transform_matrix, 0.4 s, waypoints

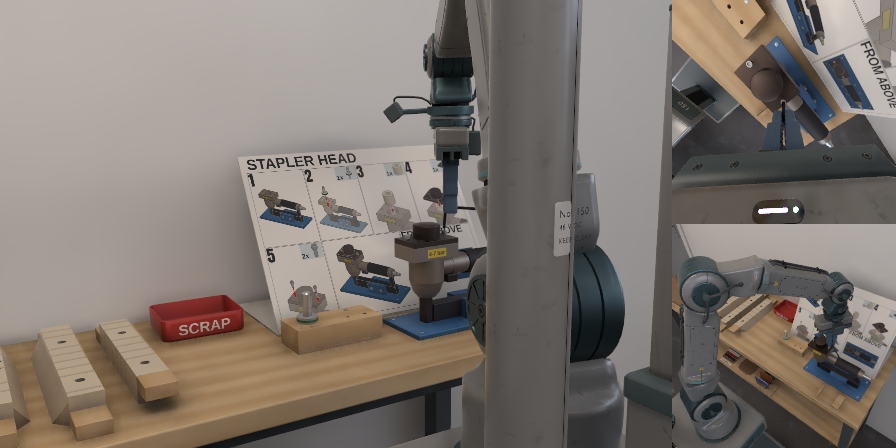R 463 -208 189, -1 1 -100, 82 -57 -1, 3. Camera -392 457 355, 87 -47 -18, -48 -88 -3
matrix: 0.571 0.821 -0.009 0.463 0.821 -0.571 0.006 -0.208 0.000 -0.010 -1.000 0.189; gripper: 0.003

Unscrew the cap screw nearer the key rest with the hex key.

matrix: 1.000 0.030 -0.007 0.458 0.030 -1.000 0.003 -0.200 -0.007 -0.003 -1.000 0.189; gripper: 0.000
